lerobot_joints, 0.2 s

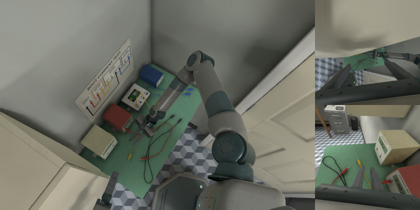R joints 50 69 -107 105 -15 -2 -111, 468 -317 79, 43 55 -72, 79 -61 0, 22. L joints 118 30 -118 132 -93 25 -88, 452 -47 480, 7 -65 -76, -21 -75 62, 128. Torso joints 910. Base. Camera 301 -71 1311, 6 -38 -92, -98 -22 3
{"right_j1.pos": 49.8, "right_j2.pos": 68.7, "right_j3.pos": -106.8, "right_j4.pos": 105.3, "right_j5.pos": -14.8, "right_j6.pos": -2.5, "right_j7.pos": -111.3, "right_grip.pos": 17, "left_j1.pos": 118.5, "left_j2.pos": 30.2, "left_j3.pos": -118.0, "left_j4.pos": 131.8, "left_j5.pos": -92.8, "left_j6.pos": 25.4, "left_j7.pos": -87.6, "left_grip.pos": 100, "t1.pos": 909.8, "forward.pos": 0.0, "left.pos": 0.0, "turn_left.pos": 0.0}

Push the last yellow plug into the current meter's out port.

{"right_j1.pos": 57.4, "right_j2.pos": 65.1, "right_j3.pos": -114.8, "right_j4.pos": 98.6, "right_j5.pos": -17.8, "right_j6.pos": 9.6, "right_j7.pos": -114.1, "right_grip.pos": 17, "left_j1.pos": 118.5, "left_j2.pos": 30.2, "left_j3.pos": -118.0, "left_j4.pos": 131.9, "left_j5.pos": -92.8, "left_j6.pos": 25.4, "left_j7.pos": -87.6, "left_grip.pos": 100, "t1.pos": 909.8, "forward.pos": -0.1, "left.pos": 0.1, "turn_left.pos": 0.0}
